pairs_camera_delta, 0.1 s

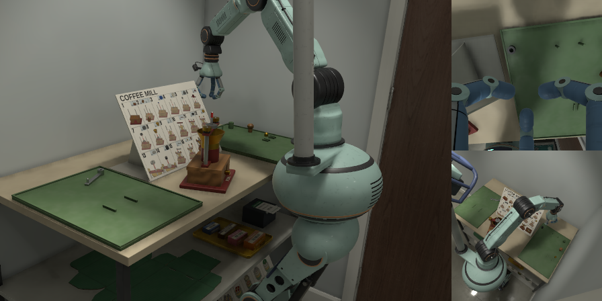R -66 -218 1829, -5 95 31, 94 -6 34, 32, tips 0 -24 133, 21 12 133, -21 12 133. Base. Camera 563, 6 -95 -32

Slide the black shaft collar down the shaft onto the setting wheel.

position x=-21 y=+47 z=+15 rotation rx=+0.5 ry=-0.1 rz=+0.2 grip=+1 thumb thumb_x=+0 thumb_y=+0 thumb_z=+0 index index_x=+0 index_y=+1 index_z=+0 middle middle_x=+0 middle_y=+0 middle_z=+0 | base forward=+0 left=+0 turn_left=+0.0
